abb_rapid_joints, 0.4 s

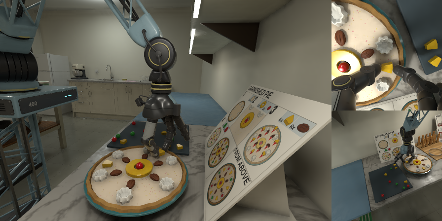R joints 26 38 14 106 -13 38 -59, 684 -171 68, 1 0 -100, 59 81 1, 23, tips 0 -23 177, 30 114 165, 0 23 179, -30 115 165. Torso joints 522. Camera 714 -603 305, -4 97 -25, 100 5 3
MoveAbsJ [26.1,37.5,13.8,106.1,-13.2,37.7,-58.7], vmax, fine, tool0;
g_MoveTo 22.6;
Set_thumb [0.0,-23.2,176.5];
Set_index [30.3,114.4,165.0];
Set_middle [0.0,22.7,178.8];
Set_ring [-30.3,114.8,165.3];
Set_torso [521.9];

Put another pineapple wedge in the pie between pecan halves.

MoveAbsJ [24.6,35.3,14.1,106.8,-12.4,39.1,-56.6], vmax, fine, tool0;
g_MoveTo 30.5;
Set_thumb [0.0,-27.6,176.5];
Set_index [30.3,117.4,163.0];
Set_middle [0.0,26.9,178.7];
Set_ring [-30.3,118.1,162.9];
